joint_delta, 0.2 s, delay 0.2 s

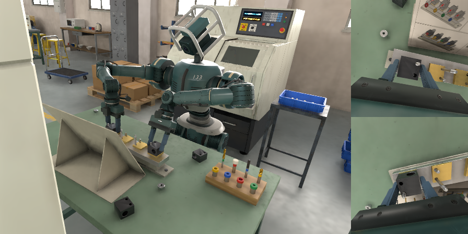R joints 95 49 -93 109 -88 89 -120, 438 -201 97, 1 0 -100, 0 100 0, 54. L joints 107 28 -108 120 -109 75 96, 442 68 103, 44 0 -90, 0 -100 0, 55. Torso joints 367. Base. Camera 1121 612 631, -76 -51 -41, -57 82 6

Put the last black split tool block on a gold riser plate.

R501500501500502502501512 L500500500500501500499511
